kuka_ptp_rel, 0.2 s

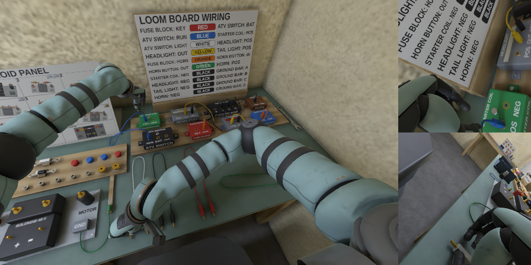R joints 73 18 -88 111 63 -57 42, 259 131 3, 0 0 -100, 1 100 0, 10, tips 14 23 90, 14 56 91, 5 37 62. L joints 82 26 -61 53 80 -65 31, 681 56 122, 6 9 -99, -87 50 -1, 13, tips 13 -22 104, 13 -57 105, 6 -37 63. Torso joints 278. Base. Head -16 43. Camera 120 -22 545, 64 -20 -74, -27 -96 3

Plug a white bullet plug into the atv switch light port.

R: PTP_REL {A1 -0.13, A2 -0.87, A3 -0.10, A4 -1.11, A5 -0.11, A6 0.23, A7 -0.27}
R: GRIP(10.1)
